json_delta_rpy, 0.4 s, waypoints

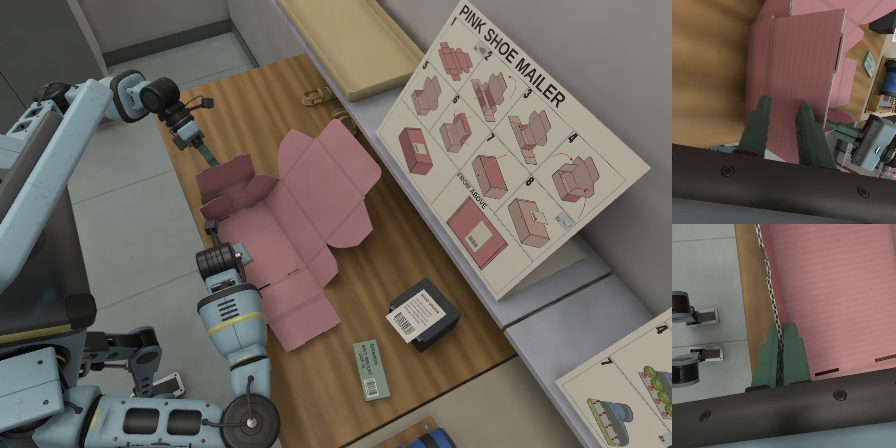R 429 -4 894, 10 45 -89, 98 10 17, 3. L 487 245 967, 30 -65 -70, -1 -74 67, 24. Base. Camera 422 -605 1905, 24 50 -84, 90 -43 0

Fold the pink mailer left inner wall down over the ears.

{"right": {"position": {"x": 15.4, "y": 1.7, "z": 2.3}, "rotation": {"roll": -1.7, "pitch": 12.0, "yaw": 0.0}, "grip": 0.00}, "left": {"position": {"x": 4.0, "y": -26.0, "z": 8.5}, "rotation": {"roll": 2.9, "pitch": 0.9, "yaw": 0.2}}}
